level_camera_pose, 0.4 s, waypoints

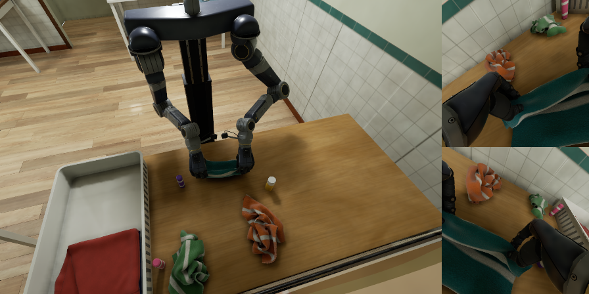R -86 870 473, 17 98 -4, 10 -6 -99, 6, tips 16 28 125, 21 48 125, 8 49 127, -13 47 122, -28 49 109. L 81 870 494, -16 98 -9, -18 6 98, 5, tips 15 -28 124, 21 -49 125, 2 -48 126, -13 -48 122, -28 -49 109. Base. Camera 1733, -1 80 59, 100 1 0
R479717368517598496510494401006t500500500i500500500m500500500r500500500l500500500 L520717373484598491482506598005t500500500i500500500m500500500r500500500l500500500 B500500500

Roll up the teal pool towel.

R478708371519598489516486402000t502534487i498482491m497489494r500499500 L519708378486597482479514597000t503466487i498518491m503510495r500501500
